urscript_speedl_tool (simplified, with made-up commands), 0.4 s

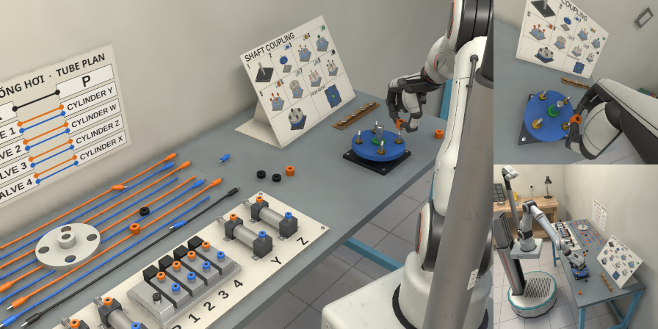R 398 780 1321, 0 100 1, -28 -1 96, 8, tips 24 45 154, 25 85 157, 9 64 89, -15 61 79, -31 60 72. Base. Camera 880, -2 56 83, 100 4 0

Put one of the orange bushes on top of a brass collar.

speedl(in_tool([-0.002, -0.003, 0.014, 0.00, 0.00, 0.00]), a=5)
rq_move(255)
set_thumb([0.000, 0.000, 0.000])
set_index([0.000, 0.000, 0.000])
set_middle([0.000, 0.000, 0.000])
set_ring([0.000, 0.000, 0.000])
set_little([0.000, 0.000, 0.000])
set_base([0.000, 0.000, 0.000])
